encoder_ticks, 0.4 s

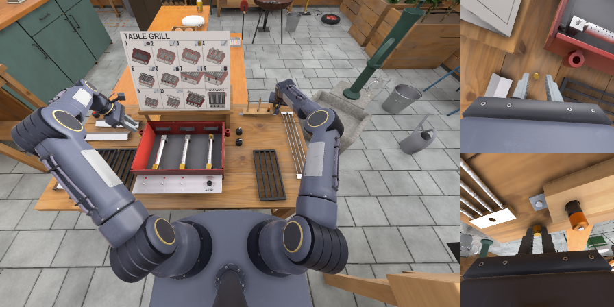R joints 13 75 26 35 -62 48 -150, 787 -291 838, 48 -13 -87, 27 96 0, 15. L joints 31 50 2 48 0 77 -106, 574 454 907, 9 -33 -94, -97 -25 0, 31. Torso joints 505. Base. Camera 43 0 1504, 53 -1 -85, -2 -100 0
2200,2901,2347,2445,1341,2596,345,15,2400,2618,2070,2600,2053,2919,842,31,505,0,0,2048

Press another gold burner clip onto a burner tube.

2199,2848,2340,2511,1340,2600,376,0,2404,2638,2061,2610,2061,2888,830,31,504,0,0,2048
